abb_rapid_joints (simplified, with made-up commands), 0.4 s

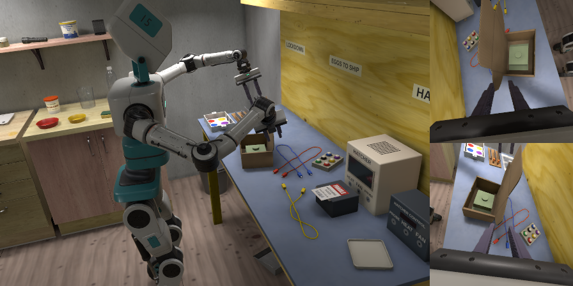R joints 70 42 -56 86 -88 73 -51, 593 -127 200, 28 59 -76, 96 -11 26, 40. L joints 102 44 -90 79 -78 78 -52, 598 215 236, 25 -28 -93, -97 -7 -24, 40. Torso joints 393. Base. Camera 243 -1508 859, 6 90 -43, 99 -11 -9
T_ROB_R: MoveAbsJ [70.3,41.8,-55.9,85.9,-88.3,72.6,-51.5], v10, fine, tool0;
T_ROB_R: g_MoveTo 39.5;
T_ROB_L: MoveAbsJ [101.7,44.2,-90.1,79.3,-78.5,77.9,-52.4], v10, fine, tool0;
T_ROB_L: g_MoveTo 39.7;
Set_torso [392.6];
Set_base [0.0,0.0,0.0];

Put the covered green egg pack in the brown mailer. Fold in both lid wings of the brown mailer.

T_ROB_L: MoveAbsJ [101.4,38.6,-90.1,67.8,-78.9,81.2,-68.2], v150, fine, tool0;
